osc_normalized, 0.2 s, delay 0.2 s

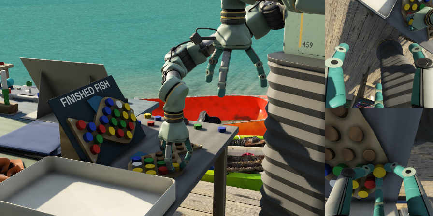R 448 -250 27, -1 0 -100, -3 100 0, 27, tips 0 -21 146, 20 11 146, -18 11 146. L 454 -7 339, 0 0 -100, 0 -100 0, 142, tips 0 82 147, 71 -41 147, -71 -41 147. Base. Camera 1198 738 601, -56 -78 -30, -81 58 -1

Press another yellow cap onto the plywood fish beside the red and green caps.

[-0.012, -0.007, 0.102, 0.000, 0.000, 0.000, 0.38, 0.000, -0.017, 0.003, 0.017, 0.012, 0.001, -0.016, 0.011, 0.002, -0.007, 0.001, 0.003, 0.000, 0.000, 0.000, -1.00, 0.000, 0.000, 0.000, 0.000, 0.000, 0.000, 0.000, 0.000, 0.000, 0.000, 0.000, 0.000]
